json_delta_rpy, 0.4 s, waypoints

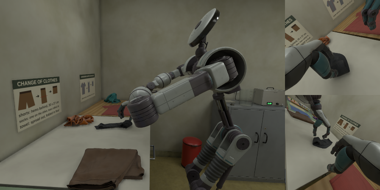R 549 -343 945, 24 25 -94, 67 65 35, 46, tips 22 25 153, 30 91 154, 6 91 154. L 608 -113 917, 12 -4 -99, -94 31 -13, 50, tips 21 -23 153, 30 -93 154, 6 -94 154. Base. Camera 429 1073 1291, 5 -99 -16, -100 -5 2

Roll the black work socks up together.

{"right": {"position": {"x": 0.2, "y": -0.1, "z": -0.3}, "thumb": {"thumb_x": 0.0, "thumb_y": 0.3, "thumb_z": -0.1}, "index": {"index_x": -0.3, "index_y": 0.8, "index_z": 0.1}, "middle": {"middle_x": 0.1, "middle_y": 0.3, "middle_z": -0.1}}, "left": {"position": {"x": -11.6, "y": 3.1, "z": -43.6}, "rotation": {"roll": -2.5, "pitch": -7.3, "yaw": 0.1}, "thumb": {"thumb_x": 0.2, "thumb_y": 0.5, "thumb_z": 0.0}}, "base": {"forward": 0.0, "left": 0.2, "turn_left": 0.0}}
